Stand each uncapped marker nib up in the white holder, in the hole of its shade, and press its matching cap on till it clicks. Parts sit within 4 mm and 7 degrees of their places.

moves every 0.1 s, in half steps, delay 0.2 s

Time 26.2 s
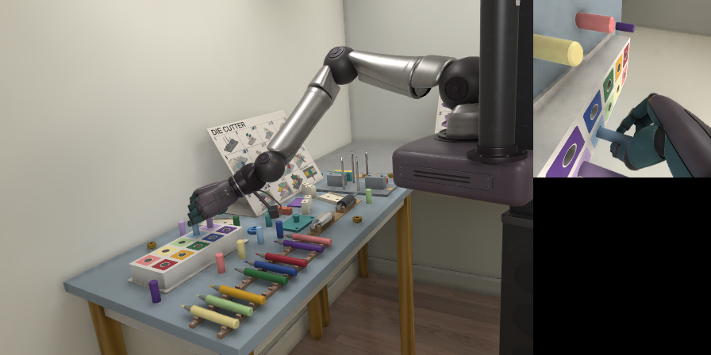C515 R440587495432553551439498421004t515534624i516560626m507546563r490543556l478542551e547502532

hold
R503496500t501506499i501494498
Rt501500500i500499500
R503494500t500498500i500502500
R506494498t500496500i500504500
R521490488i500504500
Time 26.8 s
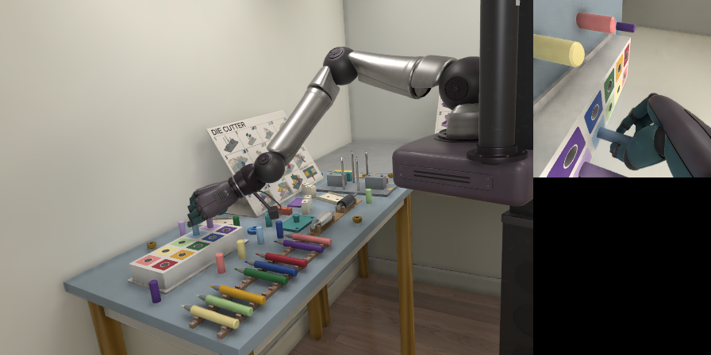C515 R440587495432553551439498421005t516533624i516560626m507546563r490543556l478542551e547502532

R536488474499500498500t500497500
R548484453494500492500i500502500m500498504r500498504l500498504e499464488
R550482437487500482500i499501500m500499504l500499503e494446477
R541484426480498472500m499500506r500498507l501498506
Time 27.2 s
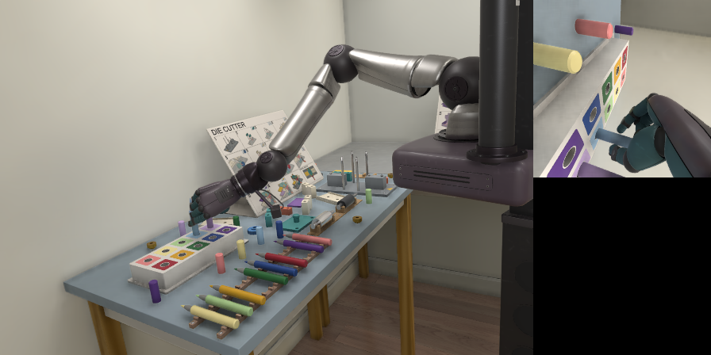C515 R442586493432554550439498421011t516529624i516564626m507546563r490543556l478542551e547500532

R530492425475498466500m499500503
R519498427472498464500m500498505r500500502l500500503
R515500428470498462500t499500500m500498504r500500502l500500502
R515498428470498462500m500499504r500499503l500500502
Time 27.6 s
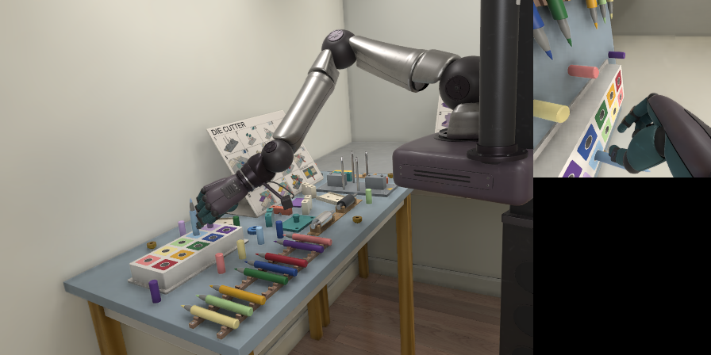C515 R449584482440567544440498420012t516528624i515566626m506544568r490541562l479540556e545490527

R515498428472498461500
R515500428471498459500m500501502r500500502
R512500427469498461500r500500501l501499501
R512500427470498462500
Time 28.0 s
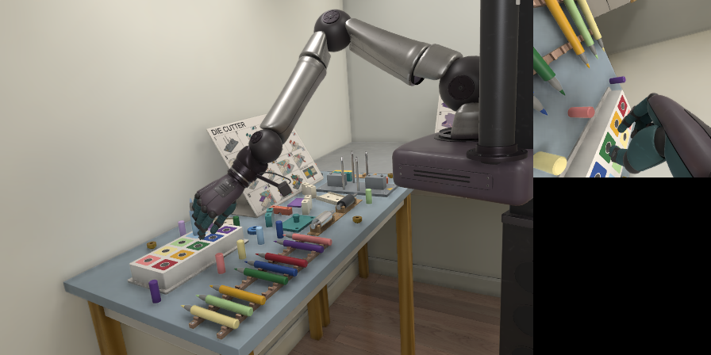C515 R452586469456585530440498420011t515528624i515566626m506542572r490540565l478540559e540479515

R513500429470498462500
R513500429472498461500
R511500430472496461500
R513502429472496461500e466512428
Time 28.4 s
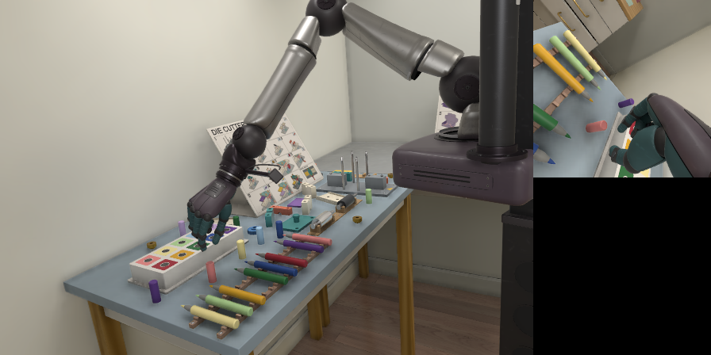C515 R454587456477596513441497420011t515528624i515566626m507543574r490540566l479539560e534472499

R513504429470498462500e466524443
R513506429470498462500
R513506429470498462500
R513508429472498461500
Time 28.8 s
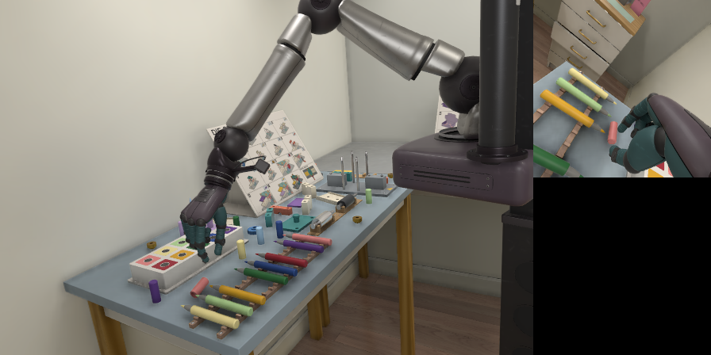C515 R457587443500600496441497419011t515528624i515566626m507543574r490540566l479539560e528472486

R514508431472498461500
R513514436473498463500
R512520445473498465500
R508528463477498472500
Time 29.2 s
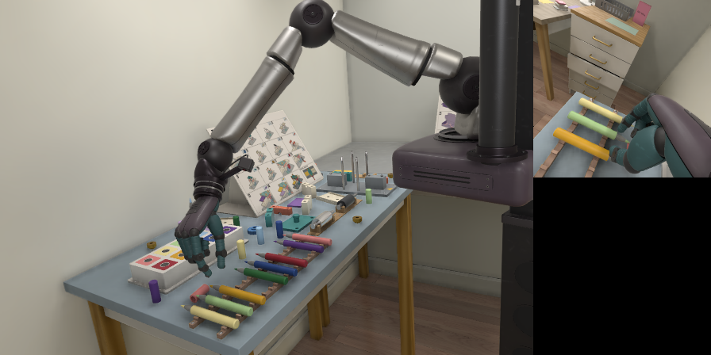C515 R459589430522595479441496419011t515528624i515566626m507543574r490540566l479539560e522480481

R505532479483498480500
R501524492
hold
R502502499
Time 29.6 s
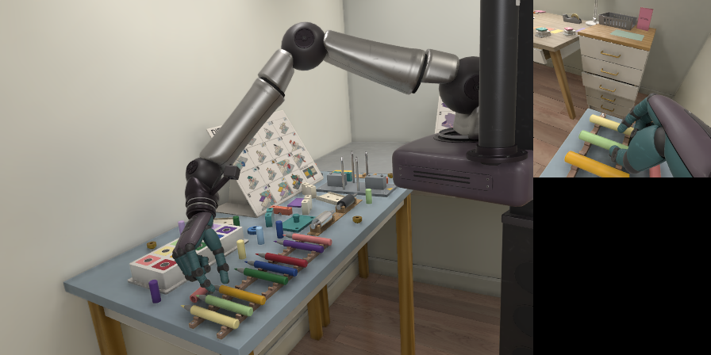C515 R461593422539586467442495419011t515528624i515566626m507543574r490540566l479539560e517491479

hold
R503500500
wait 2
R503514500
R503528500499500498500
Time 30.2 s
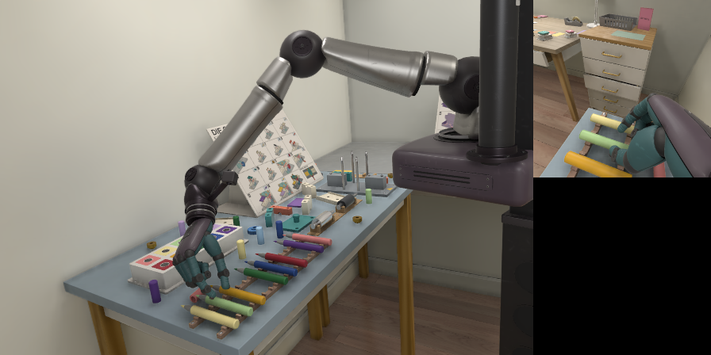C515 R461594422540585466442495419011t515528624i515566626m507543574r490540566l479539560e516494480

R503538500
R503534500
R504524499
hold
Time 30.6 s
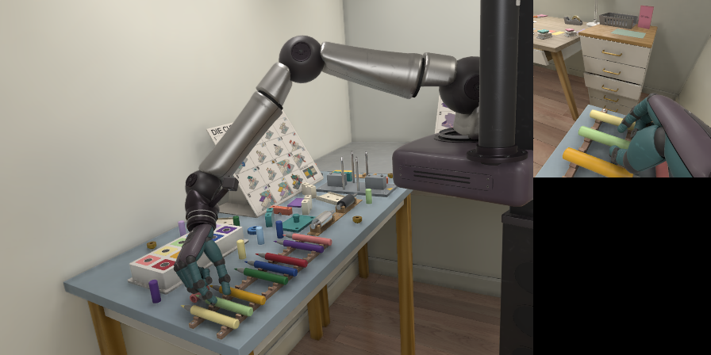C515 R461598422541584465442495419011t515528624i515566626m507543574r490540566l479539560e515497480

hold
hold
hold
Rt500505500i501493500
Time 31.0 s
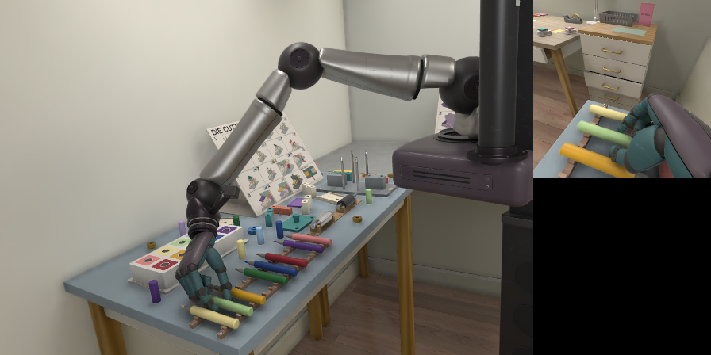C515 R461602422541584465442495419011t515528624i515566626m507543574r490540566l479539560e515499480

hold
Rt500505500i501493500
Rt500505500i500498499
Rt500502499i500495498
Rt501506498i502490497m500500499r500500499l500501499
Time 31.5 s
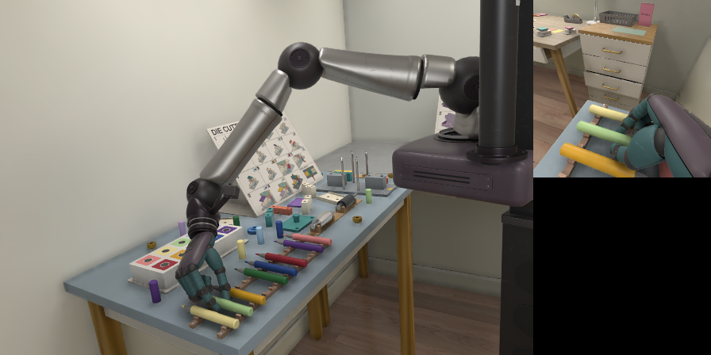C515 R461602422541584465442495419005t515532625i516561626m507543574r490540566l479539560e515499480

Rt501510497i502486496m500500497r500500497l500500497
Rt501511497i502486496
R503488500502500503500m500500497r500500497l501500497
R503468500505500506500m500500497r500500497l501501497
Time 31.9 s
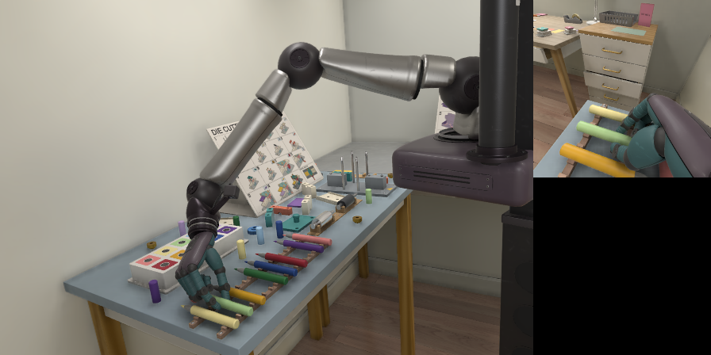C515 R461602422541584465442495419004t515533624i516559626m507543572r490540564l479539558e515499480

R502446506509500513500m500500497r500500497
R498432518514500522500i502488496m500500497r500500497l500500498e526418496
R492434533519500530500m500500497r500500497l500500498e532414499
R486448549523498535500
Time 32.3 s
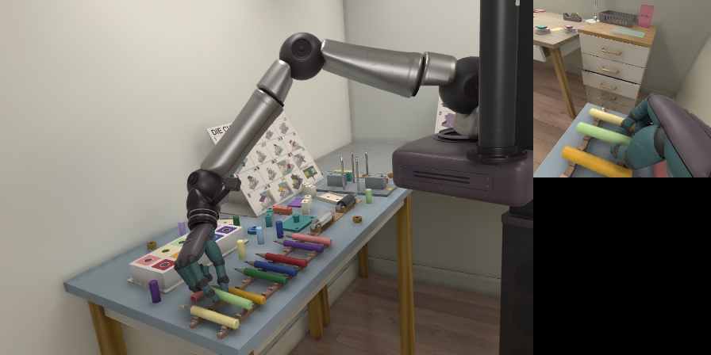C515 R460596422537587468442495419004t515532624i516559626m507544569r490540561l479540555e516495480

R483462559527498537500m500500497r500501497l500501498
R482472564527498537500
R481472566525498539500
R482474564525498539500m500501498r499501499l500501499
